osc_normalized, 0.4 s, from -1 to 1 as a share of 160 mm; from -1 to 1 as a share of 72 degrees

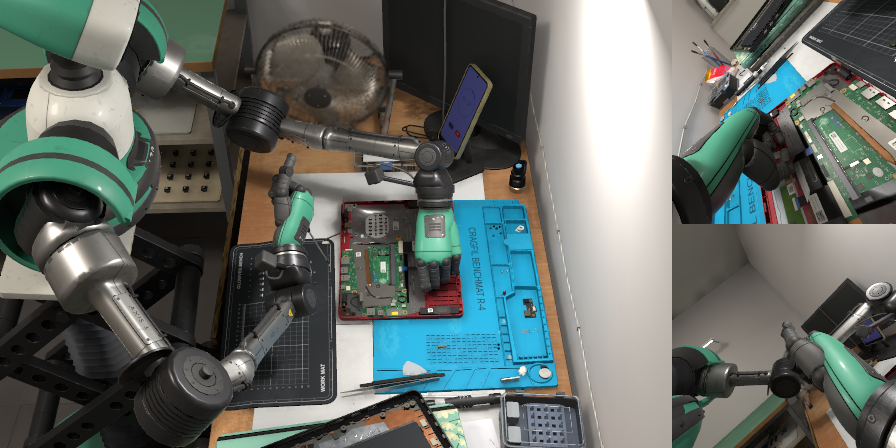R 290 34 231, -60 78 16, 75 49 44, 0, tips 54 100 77, 23 46 56, 5 45 53, -12 42 46, -29 41 43. L 555 -10 10, 0 1 -100, 6 100 1, 1, tips 18 -35 106, 18 -59 108, 7 -43 74, -10 -40 65, -21 -39 59. Base. Camera 439 -1183 1246, -2 73 -68, 100 -3 -6

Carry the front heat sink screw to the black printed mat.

[-0.177, 0.008, -0.091, -0.019, -0.060, 0.074, 1.00, 0.000, 0.000, 0.000, 0.000, 0.000, 0.000, 0.000, 0.000, 0.000, 0.000, 0.000, 0.000, 0.000, 0.000, 0.000, 0.000, 0.000, 0.000, 0.000, 0.000, 0.000, 0.95, 0.000, 0.000, 0.000, 0.000, 0.000, 0.000, 0.000, 0.000, 0.000, 0.000, 0.000, 0.000, 0.000, 0.000, 0.000, 0.000, 0.000, 0.000]
